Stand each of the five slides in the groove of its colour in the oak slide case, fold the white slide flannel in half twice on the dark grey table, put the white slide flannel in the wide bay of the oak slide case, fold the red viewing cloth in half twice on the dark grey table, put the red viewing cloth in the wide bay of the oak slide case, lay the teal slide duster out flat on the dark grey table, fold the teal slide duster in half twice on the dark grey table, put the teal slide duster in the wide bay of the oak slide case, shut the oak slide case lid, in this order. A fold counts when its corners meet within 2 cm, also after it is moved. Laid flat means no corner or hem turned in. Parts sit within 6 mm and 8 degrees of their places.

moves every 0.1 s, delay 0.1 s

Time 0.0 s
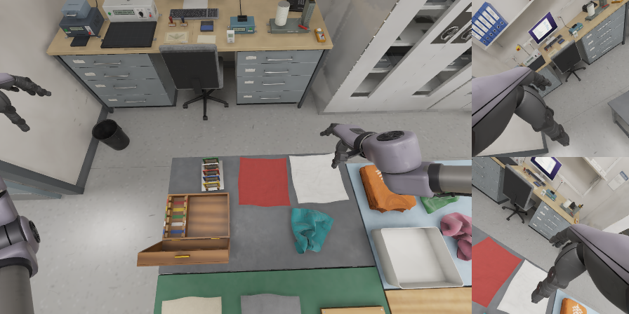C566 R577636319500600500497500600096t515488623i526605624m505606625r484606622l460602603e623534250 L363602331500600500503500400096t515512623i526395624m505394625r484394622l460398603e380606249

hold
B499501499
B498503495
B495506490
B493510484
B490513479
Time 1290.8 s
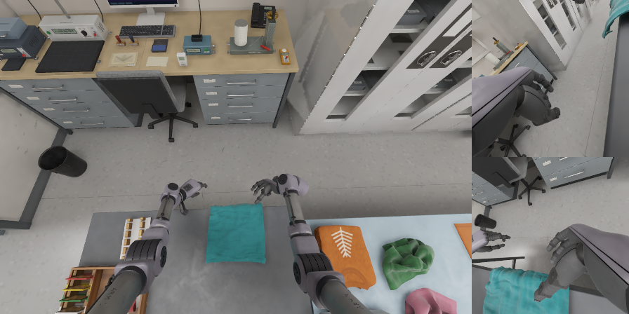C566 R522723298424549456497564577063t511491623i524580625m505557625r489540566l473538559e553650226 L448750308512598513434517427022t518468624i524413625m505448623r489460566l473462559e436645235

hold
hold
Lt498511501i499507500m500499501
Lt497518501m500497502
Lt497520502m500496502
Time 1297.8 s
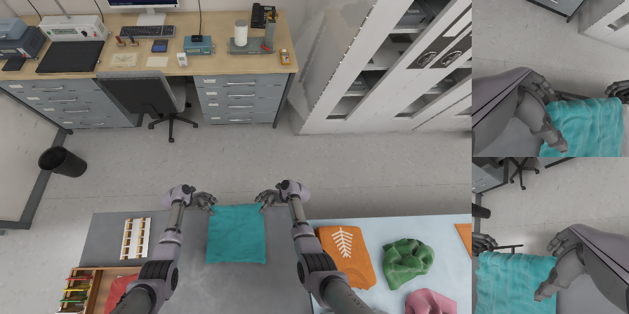C566 R527731287425542449497575566063t511491623i524580625m505557625r489540566l473538559e556650226 L471732285581542458504425434071t510518620i524420625m505443625r489460566l473462560e445650221

R500494500502500501500 L500494499502498500500
R500495501502500501500m500499499 L500496500501499499500
Rm500499499 L500497501
R500499500 L499499501501500500500
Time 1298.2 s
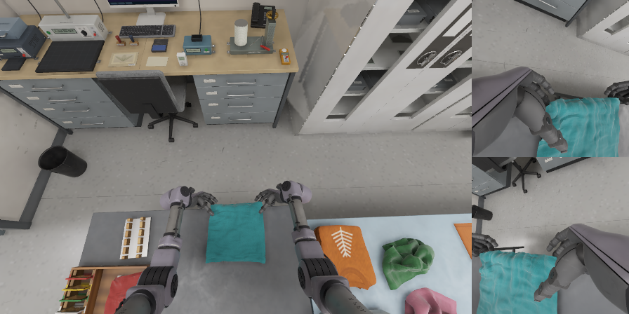C566 R527729287425543450497573568063t511491623i524580625m505557625r489540566l473538559e556651222 L471730285581542460505427432071t510518620i524420625m505443625r489460566l473462559e445651217

L500500500
hold
hold
L500504501499500500500
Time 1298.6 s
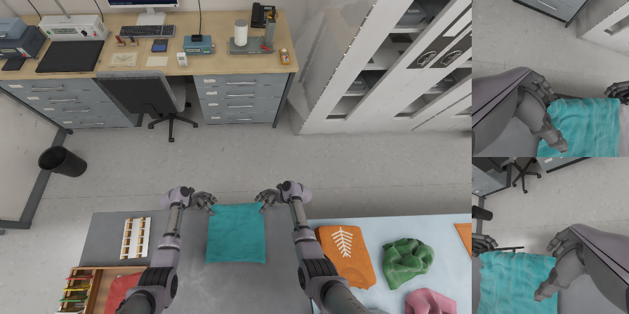C566 R527729287425543450497573568063t511491623i524580625m505557625r489540566l473538559e557651222 L471730285581543460505427432071t510518620i524420625m505443625r489460566l473462559e445651217

L501508501498500500500
R500500500 L502510502497501501500
L504512500496501501500
L505512499495501501500
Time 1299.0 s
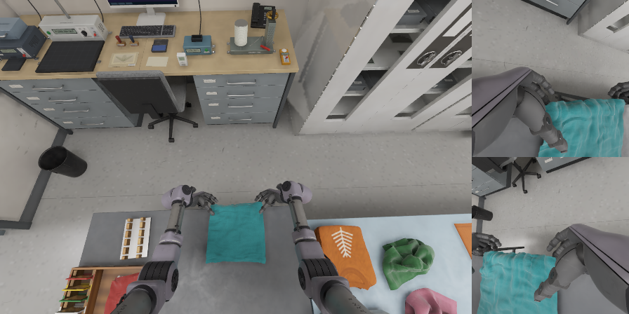C566 R527729287425543450497573568063t511491623i524580625m505557625r489540566l473538559e557651222 L472733286581542458505425434071t510518620i524420625m505443625r489460566l473462559e445650220

L506509498496501501500
L506504497
L505501497
L503497497
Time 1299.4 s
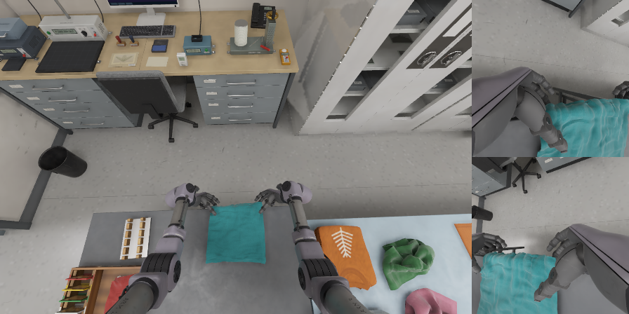C566 R527729287425543450497573568063t511491623i524580625m505557625r489540566l473538559e557651222 L474736285580541455505422437071t510518620i524420625m505443625r489460566l473462559e446649226

L502494497502499499500
L501492497503498499500
L500491497503498499500
L500491497503498499500
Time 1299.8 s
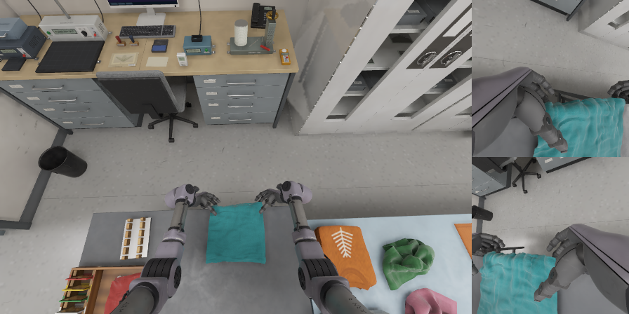C566 R527729287425543450497573568063t511491623i524580625m505557625r489540566l473538559e557651222 L474733285580541457504424435071t510518620i524420625m505443625r489460566l473462560e447650222

L500492497503498500500
L499493498502498500500
L500494499
hold
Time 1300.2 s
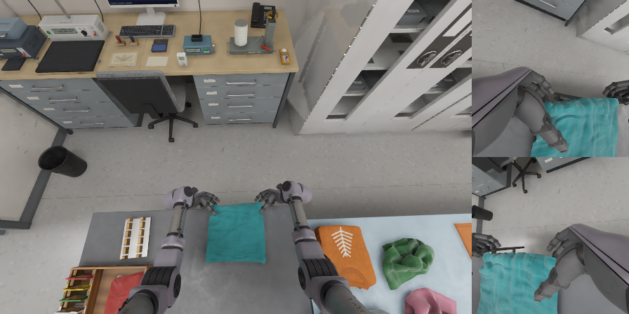C566 R527729286425543450497573568063t511491623i524580625m505557625r489540566l473538559e557651222 L474730285581543460505427432071t510518620i524420625m505443625r489460566l473462559e447651217

L500499501501500500500
hold
hold
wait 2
L500502500
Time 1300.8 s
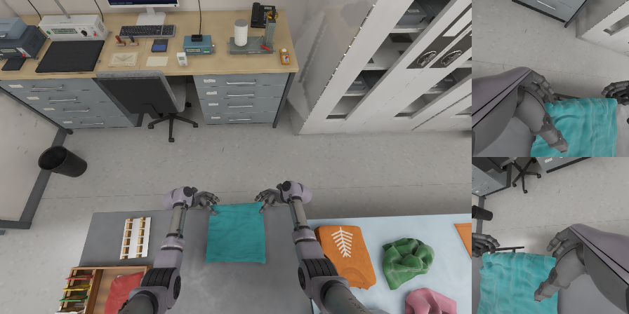C566 R527729286425543450497573568063t511491623i524580625m505557625r489540566l473538559e557651222 L474729285581543461505427432071t510518620i524420625m505443625r489460566l473462559e447651216

L499504501
L499505501
L499505500
L500504500
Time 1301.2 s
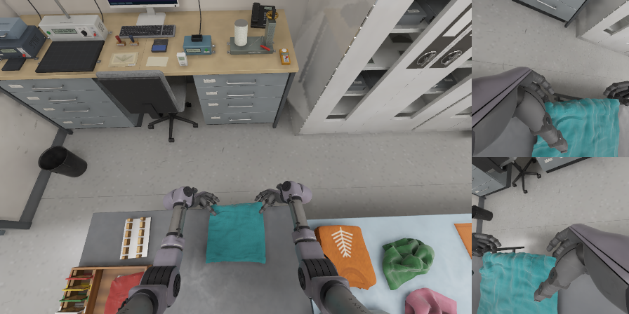C566 R527729286425543450497573568063t511491623i524580625m505557625r489540566l473538559e557651222 L474731285581543460505427432071t510518620i524420625m505443625r489460566l473462559e446651217

L500503500
hold
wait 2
Lt502489503
Lt502484504
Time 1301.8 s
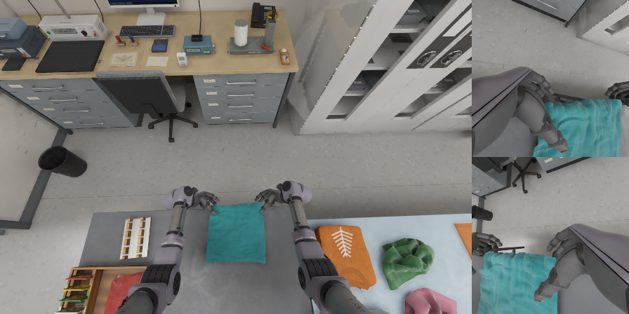C566 R527729287425543450497573568063t511491623i524580625m505557625r489540566l473538559e557651222 L474732286581543460505427432071t510518620i524420625m505443625r489460566l473462559e446651218

Lt503480505
Lt503481503
Lt503481502
Lt502483501
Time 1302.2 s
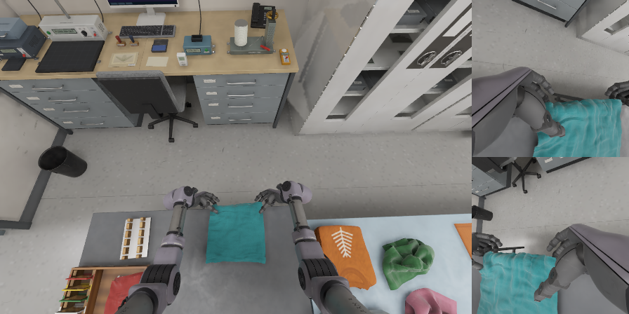C566 R527729287425543450497573568063t511491623i524580625m505557625r489540566l473538559e557651222 L474732286581543460505427432050t513497626i524420625m505443625r489460566l473462559e446651218

Lt502487500
Lt501490499
Lt501493498
Lt501495498
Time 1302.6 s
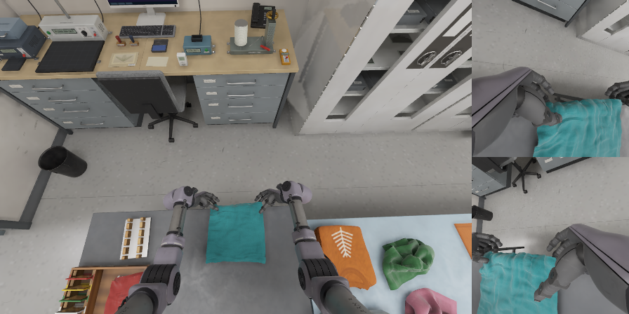C566 R527729287425543450497573568063t511491623i524580625m505557625r489540566l473538559e557651222 L474732286581543460505427432031t516478626i524420625m505443625r489460566l473462559e446651218

hold
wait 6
L499501498502500500500
L498501497504500500500
L498502496506500501500
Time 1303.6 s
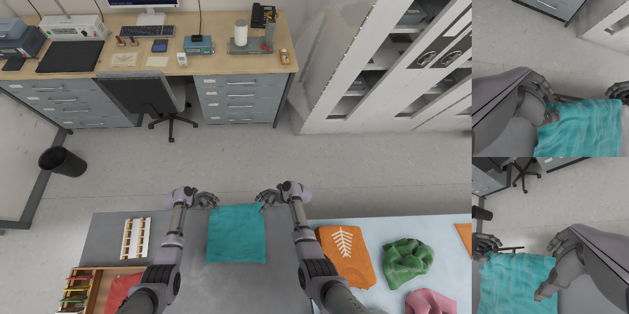C566 R527729287425543450497573568063t511491623i524580625m505557625r489540566l473538559e557651222 L474732286581544461505428431026t517473624i524420625m505443625r489460566l473462559e446651218

L499503496507500501500
L500504496506500501500
L501504496505500501500
L501503497505500500500
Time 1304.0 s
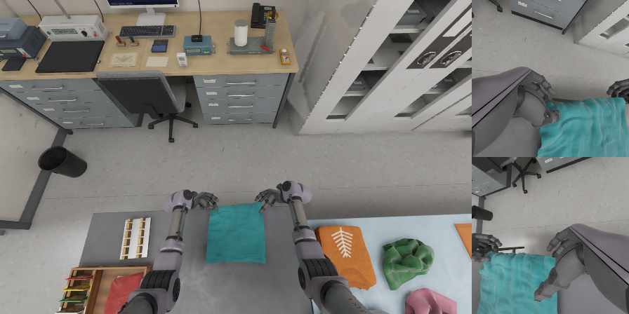C566 R527729287425543450497573568063t511491623i524580625m505557625r489540566l473538559e557651222 L473733285579549464505435424026t517473624i524420625m505443625r489460566l473462559e446652214

L501502498504500500500
L500501499504499500500
L501500500503499501500t499499500
L501500500502500501500
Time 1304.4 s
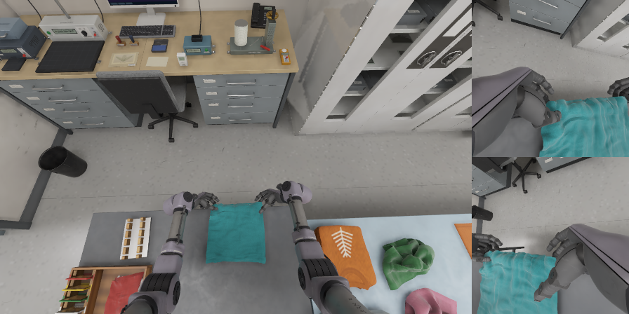C566 R527729287425543450497573568063t511491623i524580625m505557625r489540566l473538559e557651222 L473733285579552466505440420027t518474624i524420625m505443625r489460566l473462559e447652212

L501501500501500500500
L500501500
hold
Lm500507496
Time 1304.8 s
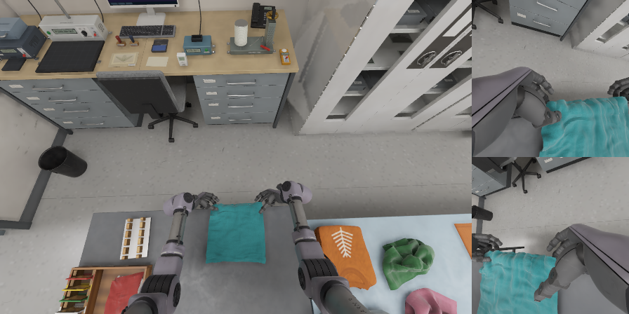C566 R527729287425543450497573568063t511491623i524580625m505557625r489540566l473538559e557651222 L473733286578553467506441419028t518475625i524420625m505443625r489460566l473462559e447652212

hold
Lm500506496
Lm500503498
hold
hold
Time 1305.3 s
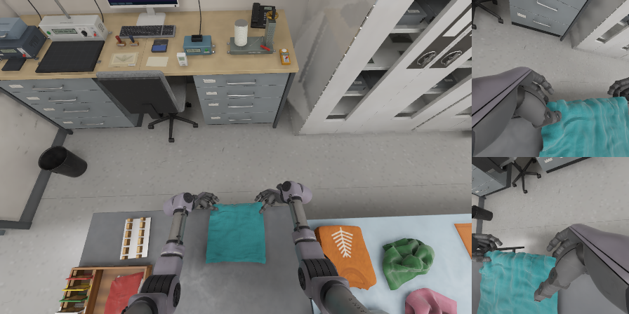C566 R527729287425543450497573568063t511491623i524580625m505557625r489540566l473538559e557651222 L473733286579553467506441419024t518475625i524420625m505451620r489460566l473462559e447652212

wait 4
L500499500
L500497500
L500495500
L500494500
L500494500
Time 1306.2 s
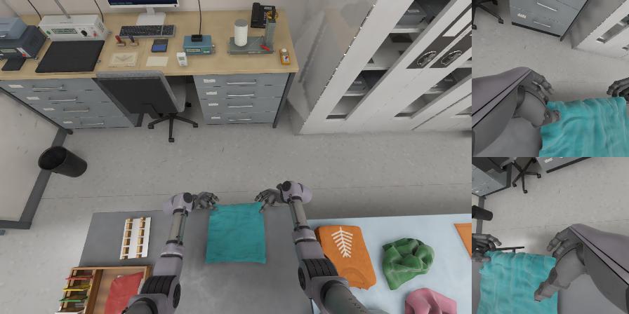C566 R527729287425543450497573568063t511491623i524580625m505557625r489540566l473538559e557651222 L473732286579553467506441419022t517473624i524420625m505452620r489460566l473462559e447652211

L500495500
L500496501
L500498501
L500499501
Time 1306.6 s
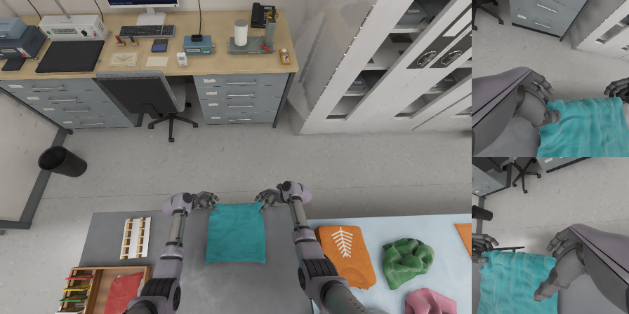C566 R527729286425543450497573568063t511491623i524580625m505557625r489540566l473538559e557651222 L473730285579553467506441419022t517473624i524420625m505452620r489460566l473462559e447652210

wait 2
Lt501496500i500504501
hold
Li500504501
Li500504500
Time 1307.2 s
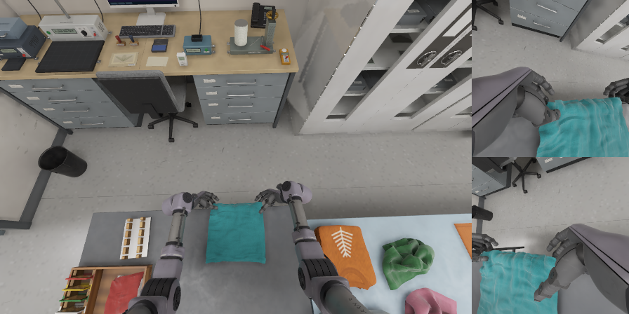C566 R527729286425543450497573568063t511491623i524580625m505557625r489540566l473538559e557651222 L473730286579553467506441419018t517470624i523423626m505452620r489460566l473462559e447652210

Li500504500
Li500504500
Li500504500
Li500504500
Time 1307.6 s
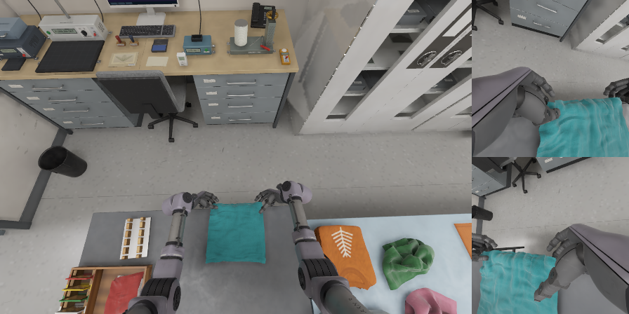C566 R527729286425543450497573568063t511491623i524580625m505557625r489540566l473538559e557651222 L473730286579553467506441419015t517469624i523427626m505452620r489460566l473462559e447652210

Li500504500
Li500504500
Li500505500
Li500505499
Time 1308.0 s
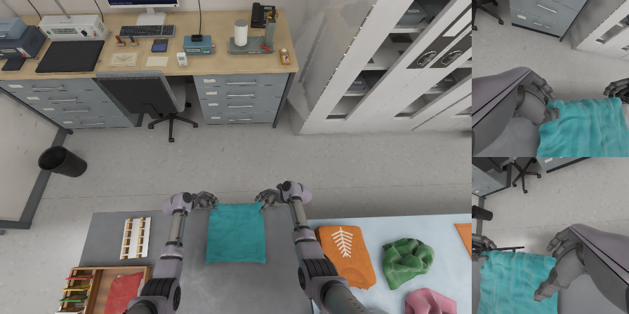C566 R527729286425543450497573568063t511491623i524580625m505556625r489540566l473538559e557651222 L473730286579553467506441419012t517469624i522432626m505452620r489460566l473462559e447652210

Rt501504500i499494500 Li499506499
Rt501510502i500496501
Rt503520503i500496501
Rt503519503i500496501 Li500501500
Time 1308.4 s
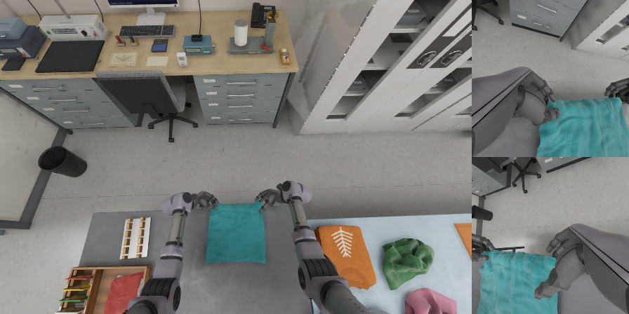C566 R527729286425543450497573568058t512493624i523577625m505556625r489540566l473538559e557651222 L473730286579553467506441419009t517469624i522439625m505452620r489460566l473462559e447652210

Rt503519501
Rt502516500i500496501
Rt502512499i500495500
Rt501509499i499494500
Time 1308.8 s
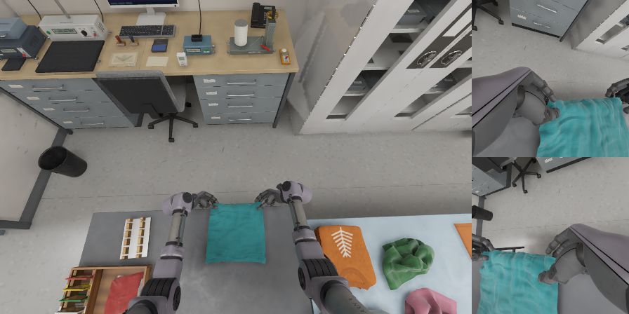C566 R527729286425543450497573568030t515519627i523572627m505557625r489540566l473538559e557651222 L473730286579553467506441419008t517469624i522440625m505452620r489460566l473462559e447652210

Rt501507498i499493499
Rt501506498i499494499
Ri499493499
Rt500501500
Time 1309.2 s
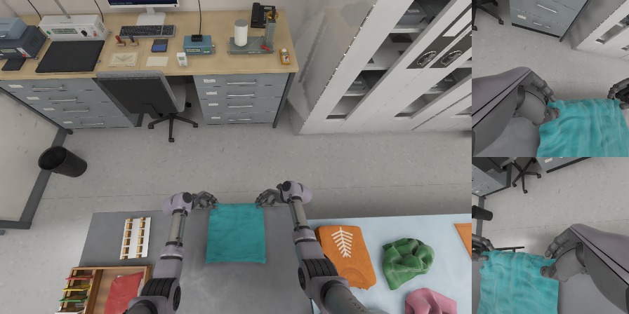C566 R527729286425543450497573568016t517530625i522564626m505556625r489540566l473538559e557651222 L473730286579553467506441419008t517469624i522440625m505452620r489460566l473462559e447652210

hold
hold
R500499500501500500500 L500499500
L500499500499500500500
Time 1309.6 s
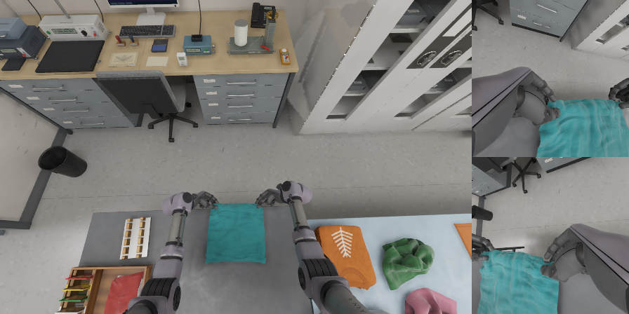C566 R527729286425543450497573568012t517531625i522560626m505556625r489540566l473538559e557651222 L473730286579553467506441419008t517469624i522440625m505452620r489460566l473462559e447652210

R500499500501500500500 L500499500498500500500
R500498501502500500500
R500498501502500500500 L500499500498500500500
R500498500502500500500 L500499500
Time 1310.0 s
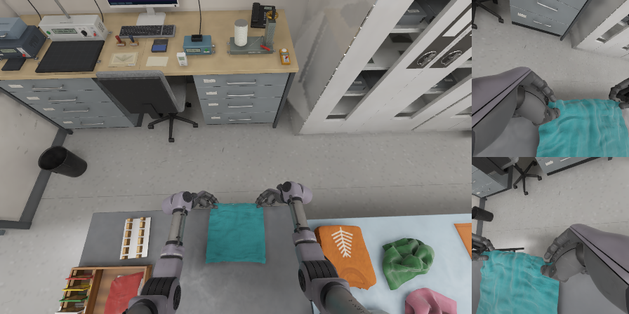C566 R527728287425544451497571570012t517531625i522560626m505556625r489540566l473538559e557651221 L473729286579552466506440420008t517469624i522440625m505452620r489460566l473462559e447652210

hold
hold
hold
Rt498505500i500496500m500497501 Lt498496500i500503500m500495505
Rt498506500i499494500m500496501 Lt498494500i500505500m500497505
